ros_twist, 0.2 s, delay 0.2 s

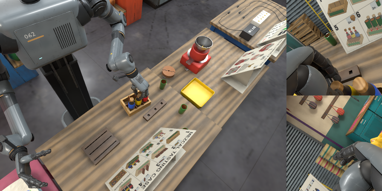R 457 -286 218, 60 79 14, 80 -60 1, 96, tips 17 -13 122, 29 106 123, 6 107 125, -18 107 121. L 388 250 147, 3 -3 -100, -93 -36 -2, 13, tips 16 -30 123, 25 -59 124, 6 -59 124, -13 -42 57. Camera 748 -98 979, -35 38 -86, 63 78 8

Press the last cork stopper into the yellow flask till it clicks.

right_twist: {linear: {x: 0.000, y: 0.000, z: 0.000}, angular: {x: 0.00, y: 0.00, z: 0.00}}
right_gripper: {position: 0.096}
right_thumb: {thumb_x: 0.000, thumb_y: 0.000, thumb_z: 0.000}
right_index: {index_x: 0.000, index_y: 0.000, index_z: 0.000}
right_middle: {middle_x: 0.000, middle_y: 0.000, middle_z: 0.000}
right_ring: {ring_x: 0.000, ring_y: 0.000, ring_z: 0.000}
left_twist: {linear: {x: 0.002, y: 0.001, z: 0.013}, angular: {x: 0.00, y: 0.00, z: 0.00}}
left_gripper: {position: 0.000}
left_thumb: {thumb_x: 0.000, thumb_y: 0.000, thumb_z: 0.000}
left_index: {index_x: 0.000, index_y: 0.000, index_z: 0.000}
left_middle: {middle_x: 0.000, middle_y: 0.000, middle_z: 0.000}
left_ring: {ring_x: 0.000, ring_y: 0.000, ring_z: 0.000}
